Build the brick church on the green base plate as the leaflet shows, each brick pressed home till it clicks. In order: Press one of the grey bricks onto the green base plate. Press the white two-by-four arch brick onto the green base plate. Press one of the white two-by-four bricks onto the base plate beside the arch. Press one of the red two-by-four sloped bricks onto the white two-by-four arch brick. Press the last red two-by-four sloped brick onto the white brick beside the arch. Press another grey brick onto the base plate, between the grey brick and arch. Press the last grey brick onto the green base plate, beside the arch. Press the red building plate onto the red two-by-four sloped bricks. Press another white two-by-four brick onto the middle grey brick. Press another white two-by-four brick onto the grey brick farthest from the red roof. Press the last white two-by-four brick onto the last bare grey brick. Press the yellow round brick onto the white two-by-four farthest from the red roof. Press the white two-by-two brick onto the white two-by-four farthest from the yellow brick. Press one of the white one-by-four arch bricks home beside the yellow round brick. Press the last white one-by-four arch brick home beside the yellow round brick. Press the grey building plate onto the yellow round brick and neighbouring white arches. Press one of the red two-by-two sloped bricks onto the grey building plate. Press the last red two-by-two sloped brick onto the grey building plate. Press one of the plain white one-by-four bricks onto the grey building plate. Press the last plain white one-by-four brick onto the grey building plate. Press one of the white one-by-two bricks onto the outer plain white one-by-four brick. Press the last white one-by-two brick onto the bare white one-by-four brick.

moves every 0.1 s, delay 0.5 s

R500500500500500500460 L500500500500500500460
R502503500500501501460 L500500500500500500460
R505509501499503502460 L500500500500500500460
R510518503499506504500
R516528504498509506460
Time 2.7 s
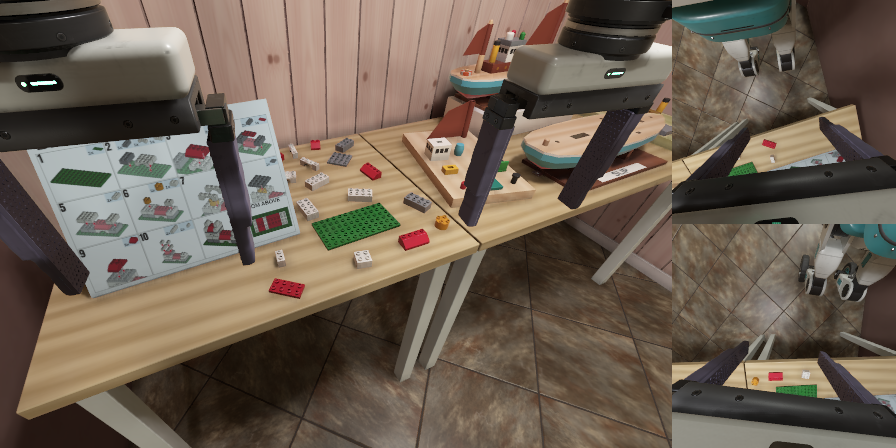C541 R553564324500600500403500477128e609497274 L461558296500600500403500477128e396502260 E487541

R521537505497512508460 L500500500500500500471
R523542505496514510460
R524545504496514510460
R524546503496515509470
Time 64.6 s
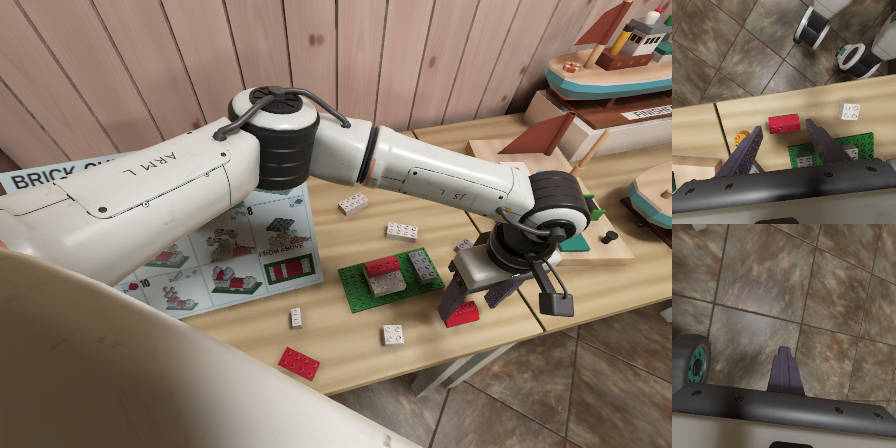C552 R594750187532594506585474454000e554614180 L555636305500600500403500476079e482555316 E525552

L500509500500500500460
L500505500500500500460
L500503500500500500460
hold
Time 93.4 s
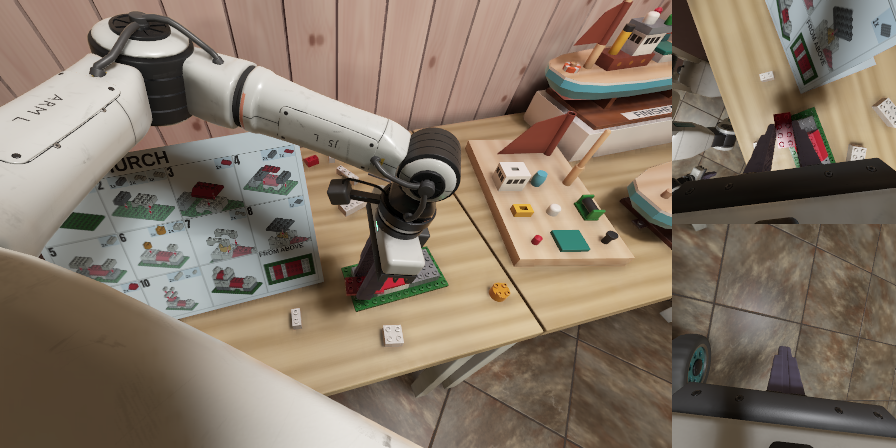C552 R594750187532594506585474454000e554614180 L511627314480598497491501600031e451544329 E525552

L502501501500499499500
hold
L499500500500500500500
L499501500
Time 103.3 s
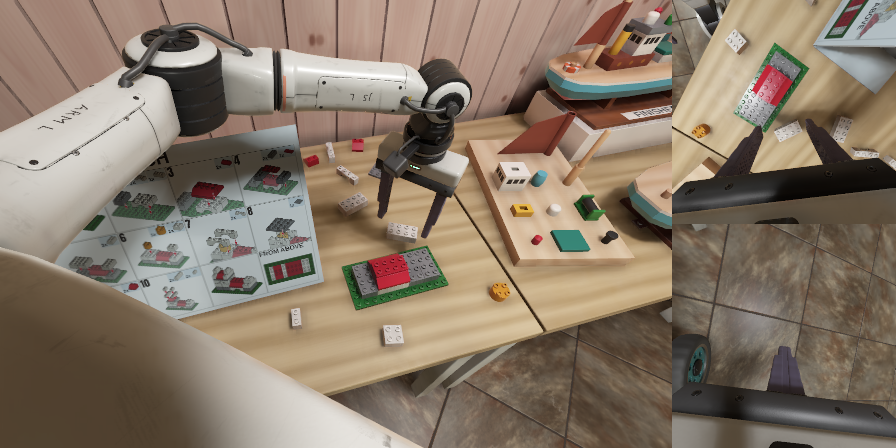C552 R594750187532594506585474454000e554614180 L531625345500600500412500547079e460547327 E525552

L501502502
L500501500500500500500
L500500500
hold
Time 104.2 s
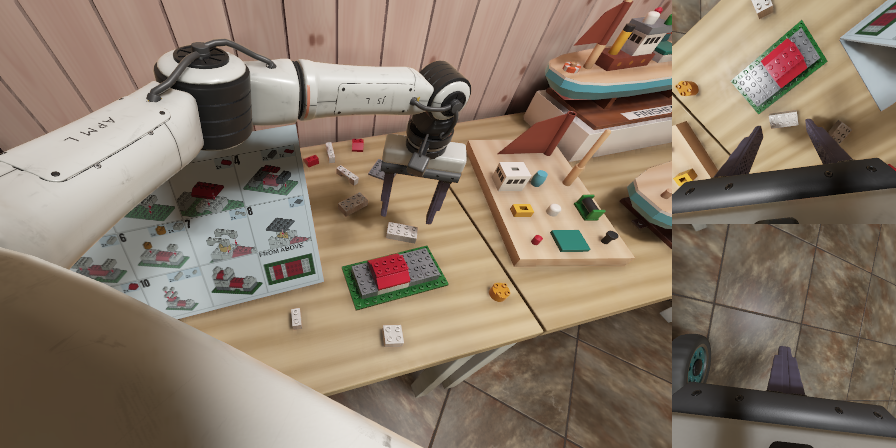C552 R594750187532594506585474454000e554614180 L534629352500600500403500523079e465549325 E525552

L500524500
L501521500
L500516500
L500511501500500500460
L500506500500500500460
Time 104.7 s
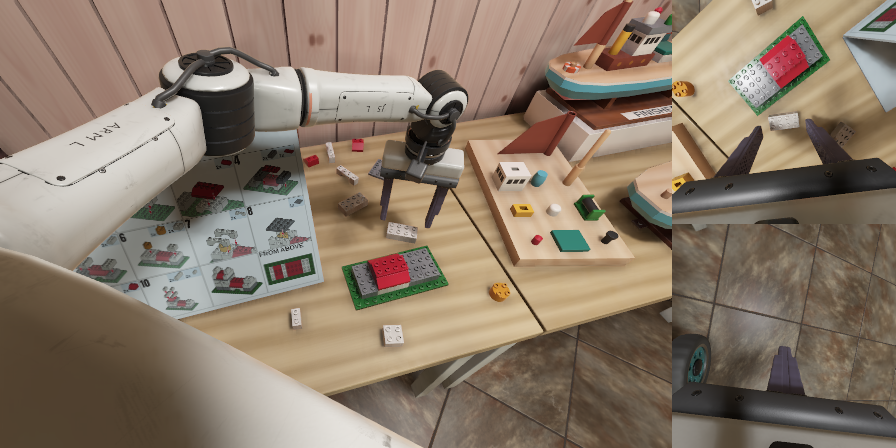C552 R594750187532594506585474454000e554614180 L534635352500600500403500523079e466553324 E525552

L500503500500500500460
hold
L500500500500500500460
L500499500500500500490
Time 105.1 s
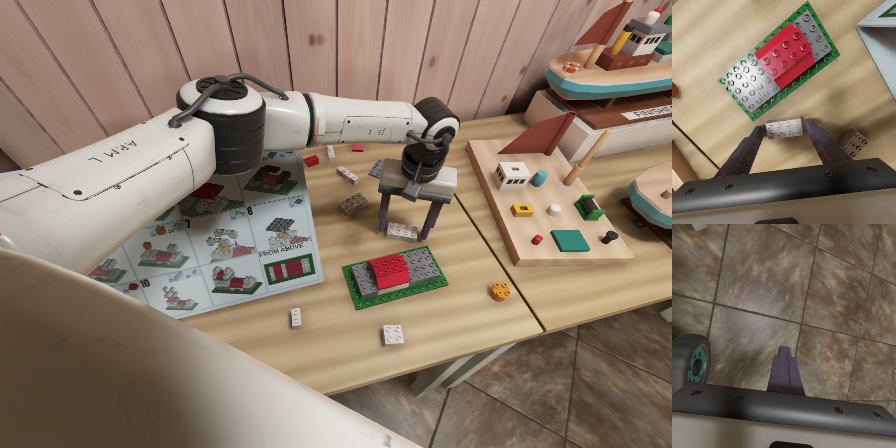C552 R594750187532594506585474454000e554614180 L534643352500600500403500523079e467556323 E525552

L500499500500500500490
L500500500500500500490
hold
hold
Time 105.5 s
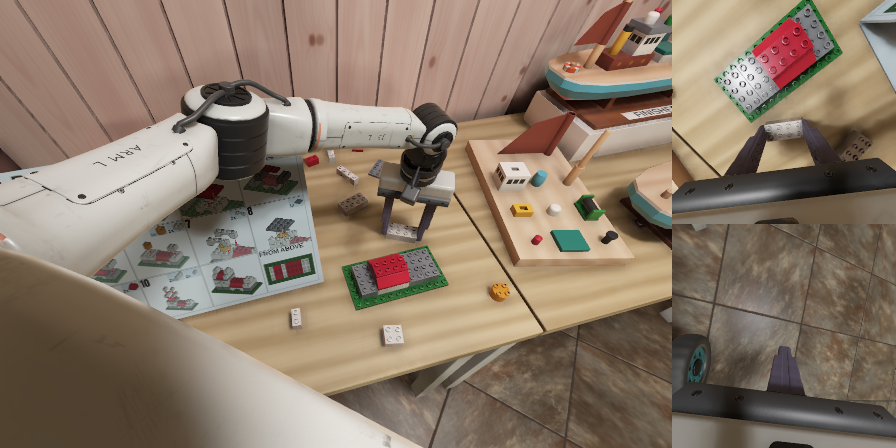C552 R594750187532594506585474454000e554614180 L534645352500600500403500523063e468557322 E525552

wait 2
L500494500
L500486500
L500475500
L500466499500501500500
L500462496500505500500
L500466492500509500500
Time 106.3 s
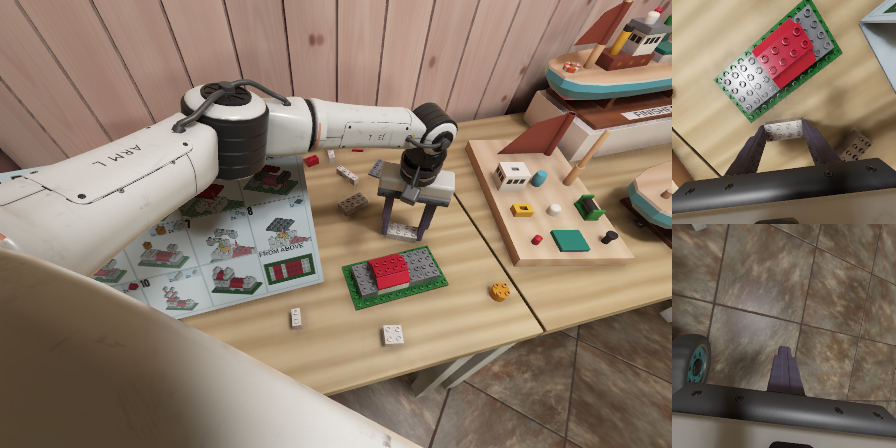C552 R594750187532594506585474454000e554614180 L534644352500600500403500523063e468556323 E525552

L500480489500514500500
L500494487499517501500e497493502
L500500487499517501500
L501501486500518500500
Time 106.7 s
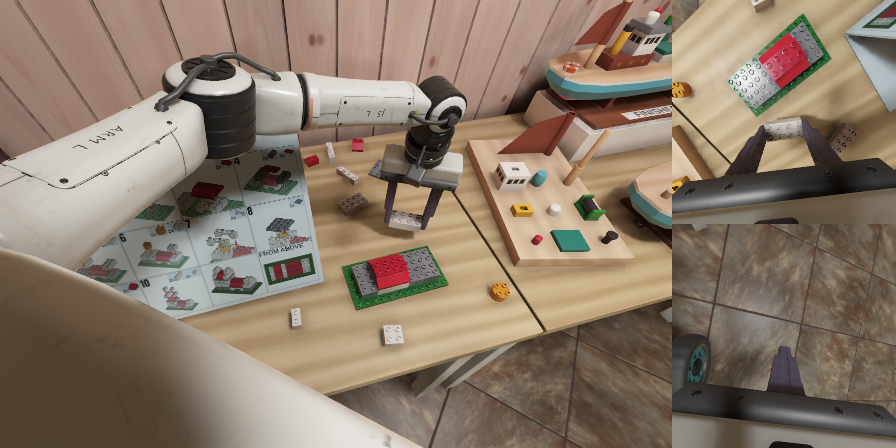C552 R594750187532594506585474454000e554614180 L534630351500600500403500526063e464549325 E525552

L500501486500518500500
L500500486500517500500
L500499486500517500500
L500499486499518500500
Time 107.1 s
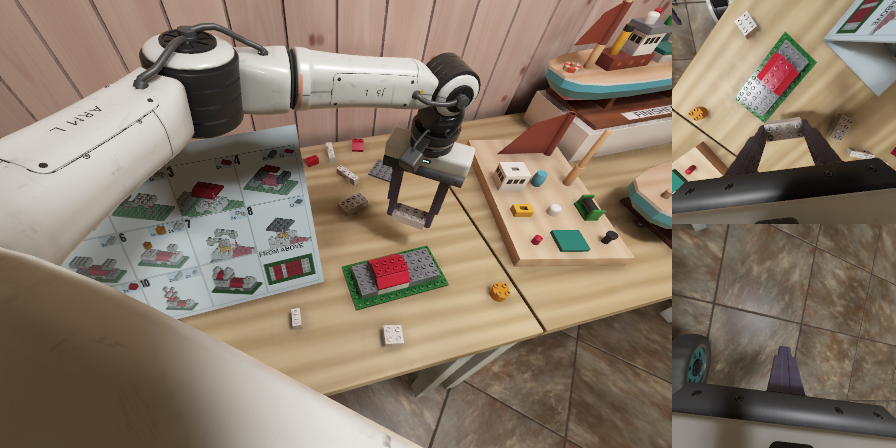C552 R595750187532594506585474454000e554614180 L534625347500600500411500545063e463546326 E525552

L500501487499518501500
L501503487500518501500
L501504485500518500500
L500506486500517500500
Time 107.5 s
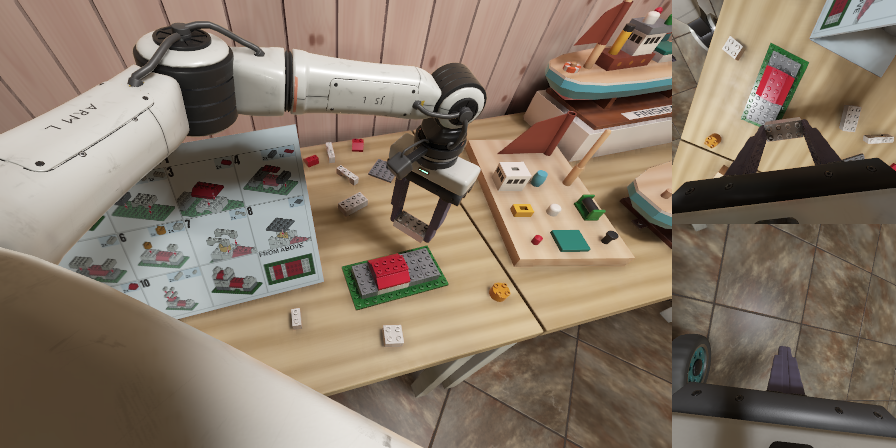C552 R594750187532594506585474454000e554614180 L534625339500600501429500570063e461545327 E525552

L500507488500515500500
L501506489500513500500
L501504493500510500500
L500503496499506500500
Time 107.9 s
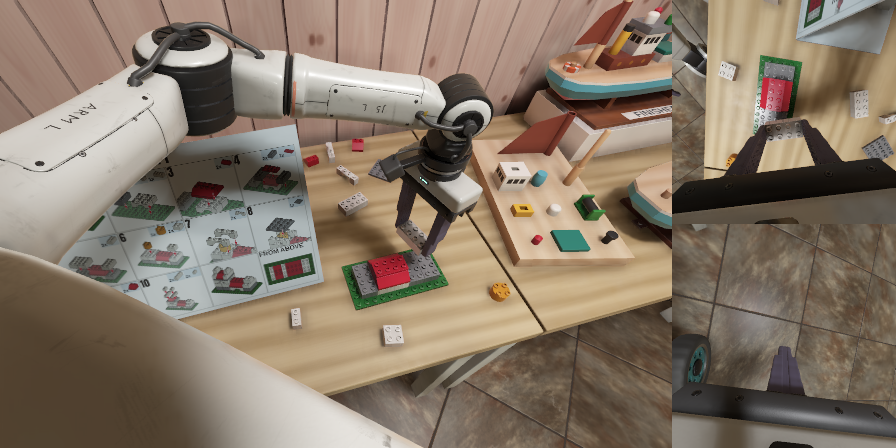C552 R594750187532594506585474454000e554614180 L534626333500600500452500588063e461545327 E525552

L500502498
hold
hold
L501505500501500500500
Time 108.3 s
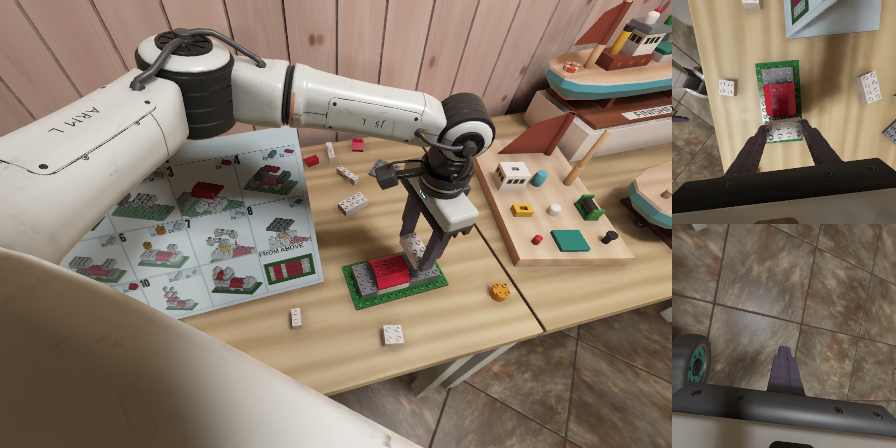C552 R594750187532594506585474454000e554614180 L535628329499600501470499596063e461546327 E525552

L501511501
L501516501
L500517500
L499515500
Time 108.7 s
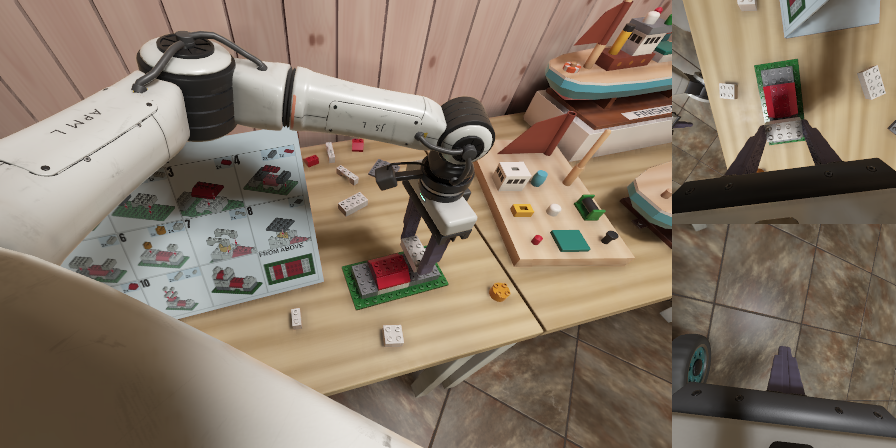C552 R594750187532594506585474454000e554614180 L535629328499600500472500596063e461547327 E525552

L500510500
L500509500
L500509500
L499512500
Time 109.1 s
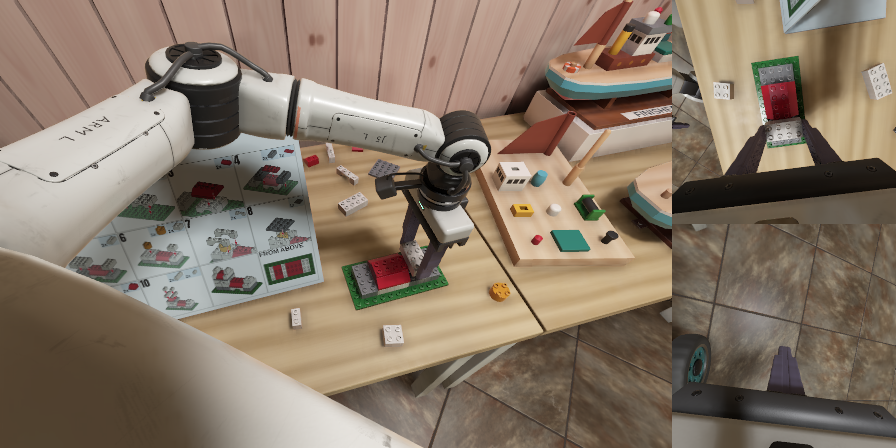C552 R594750187532594506585474454000e554614180 L535635328499600500472499596063e462550326 E525552

L499512500
L499513500500500500500
L499512500500500500510
L499508500
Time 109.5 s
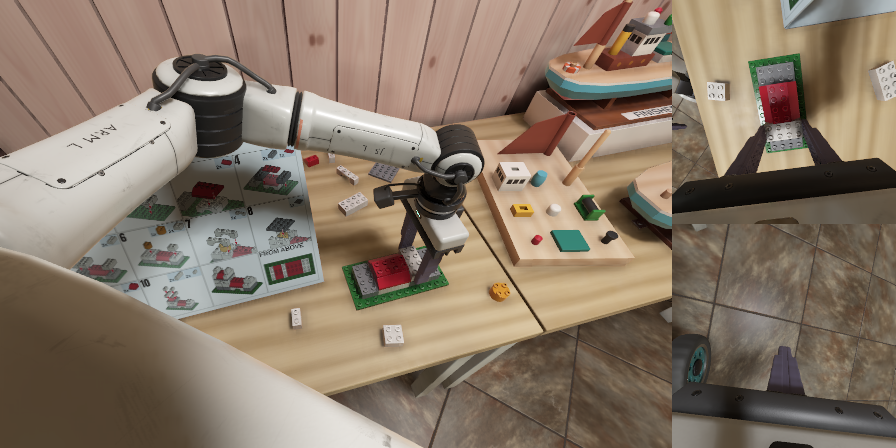C552 R595750187532594506585474454000e554614180 L535638329500600501472499596063e463552326 E525552

L499504500
L499503500
hold
hold
hold
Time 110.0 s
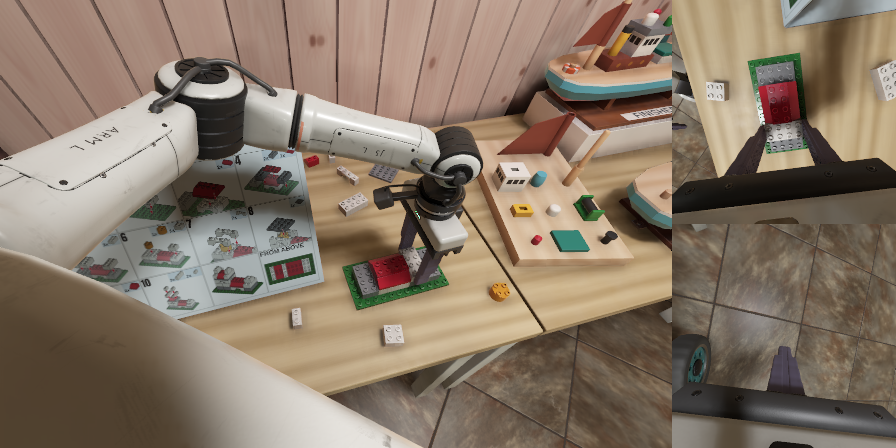C552 R595750187532594506585474454000e555614180 L535639329500600500472500596063e463552326 E525552

hold
hold
L500493500
L500485500
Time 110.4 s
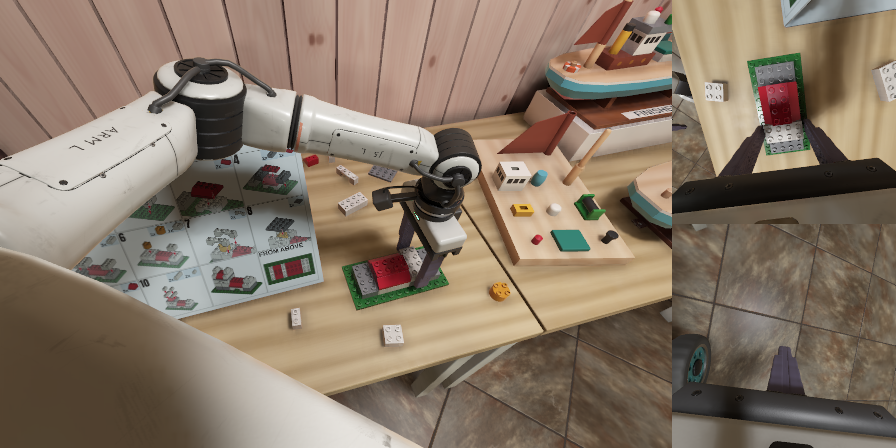C552 R594750187532594506585474454000e554614180 L535639328500600500472500596073e462552325 E525552

L498474502500499500500
L493466507499496500507
L482470519498490499500
L472481530496485498500
L467490535495482498500
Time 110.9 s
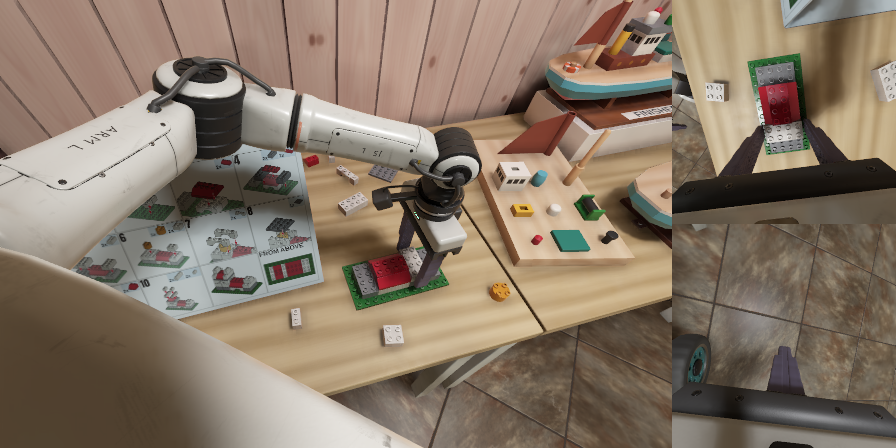C552 R594750187532594506585474454000e554614180 L535638328500600500472500596073e462552326 E525552

L467495536496481499500
L466496536496482500500
L464495536496482501500
L462492535497481501500
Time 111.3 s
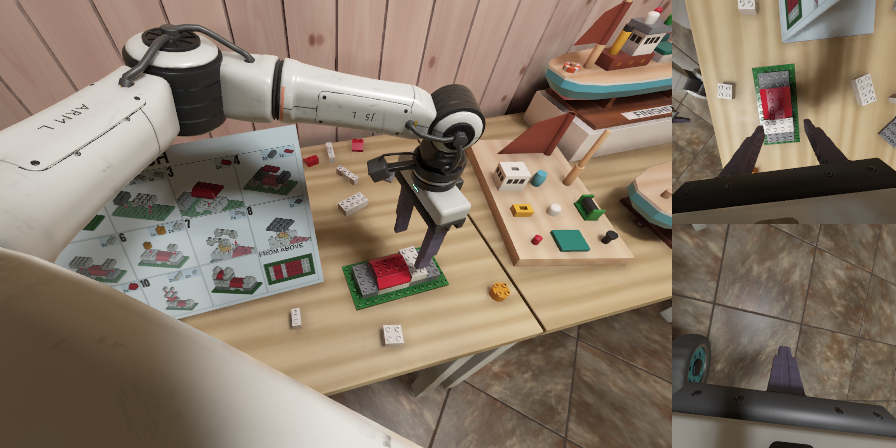C552 R594750187532594506585474454000e554614180 L529624335501600499462502592080e452545329 E525552

L461490535497481502500
L460489534497482503500
L459489531498482503500
L457494526498481503500
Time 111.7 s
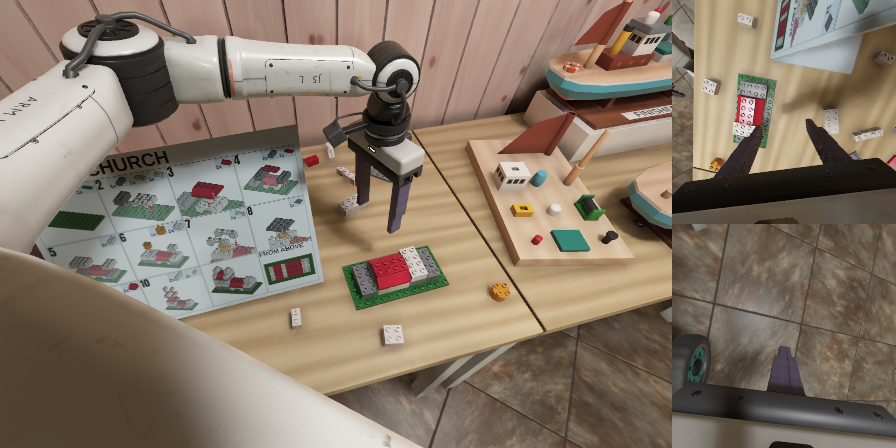C552 R594750187532594506585474454000e554614180 L514622351504600492438509578080e440544329 E525552

L455500522498481503500e482496498
L455506517498482503500
L454511512498482503500
L453517507497482503500
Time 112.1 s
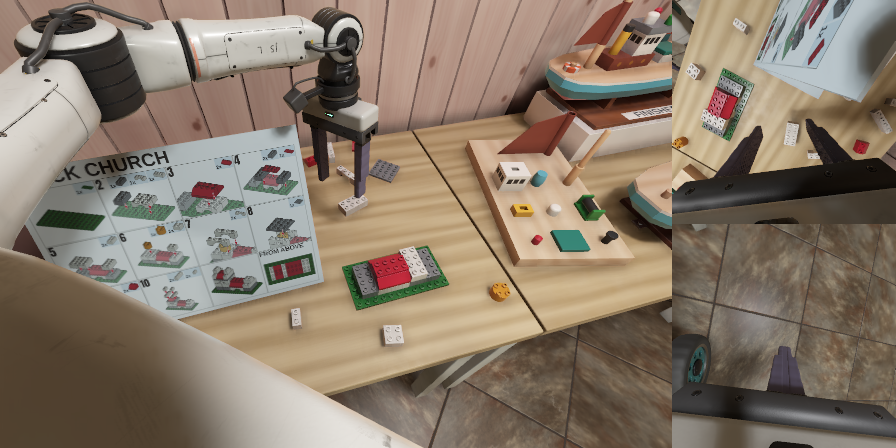C552 R594750187532594506585474454000e554614180 L496617366504599488418510556080e432543329 E525552

L453521504497482503500
L453524502497481503500
L453525501497482503500
L457523500497484503500
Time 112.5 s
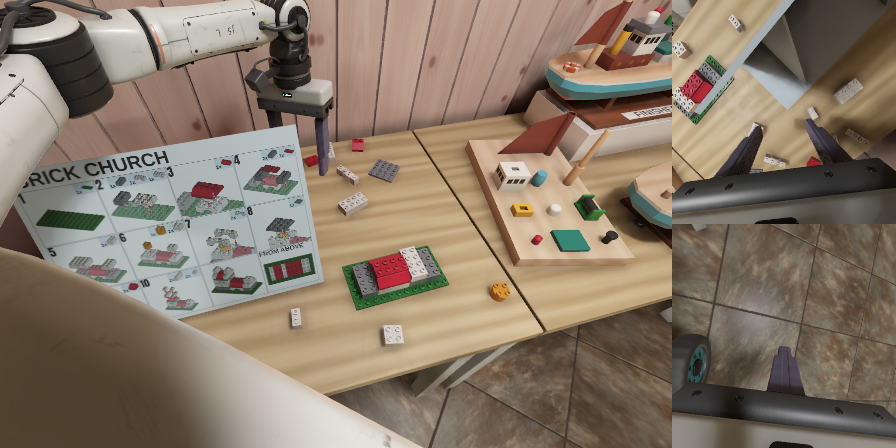C552 R594750187532594506585474454000e554614180 L476618375503599486405508530080e424543328 E525552

L463520500498486503500
L473515500499490502500
L483509500499493501500
L493504500
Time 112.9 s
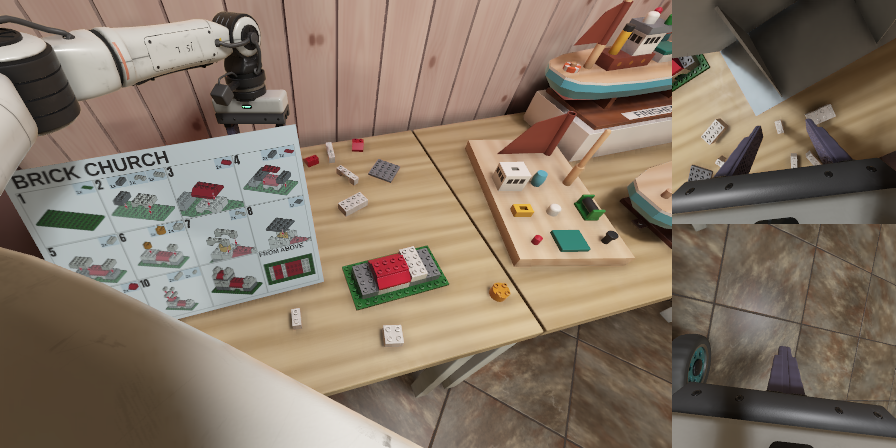C552 R594750187532594506585474454000e554614180 L455627377504598482400504501080e414547325 E525552

hold
hold
hold
hold
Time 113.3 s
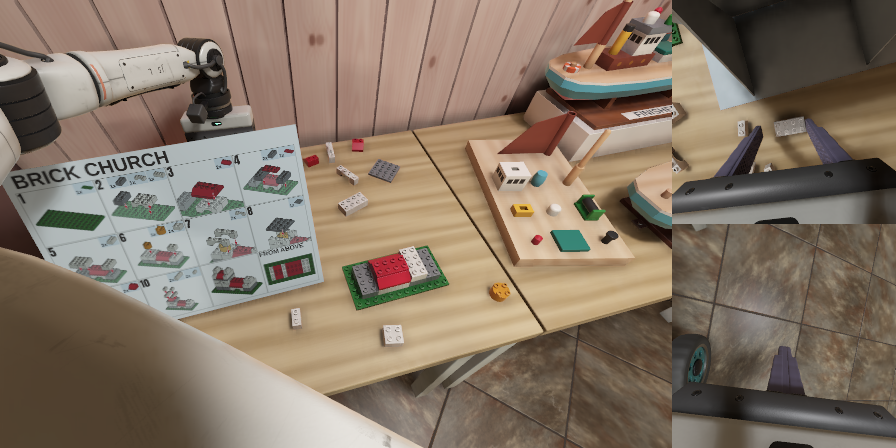C552 R595750187532594506585474454000e554614180 L440635377504598480402501482080e411550323 E525552

hold
hold
L501504501
L501508500
L500514500
